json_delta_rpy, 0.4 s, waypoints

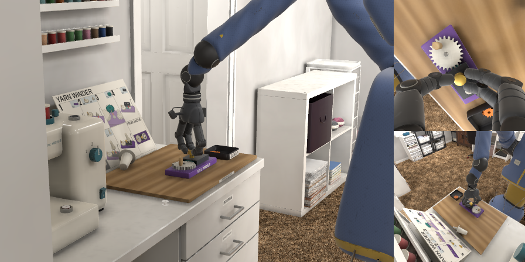R 771 25 851, 0 0 -100, 92 -38 0, 18, tips 0 -21 159, 15 19 160, -15 19 160. Camera -576 1587 1426, 63 -74 -23, -76 -65 0

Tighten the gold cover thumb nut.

{"arm": {"position": {"x": 0.6, "y": -0.3, "z": -0.6}, "rotation": {"roll": 0.1, "pitch": -0.1, "yaw": 10.0}, "grip": 0.01, "thumb": {"thumb_x": 0.0, "thumb_y": 5.1, "thumb_z": -3.2}, "index": {"index_x": 0.0, "index_y": -4.4, "index_z": -2.1}, "middle": {"middle_x": 0.0, "middle_y": -4.4, "middle_z": -2.1}}}
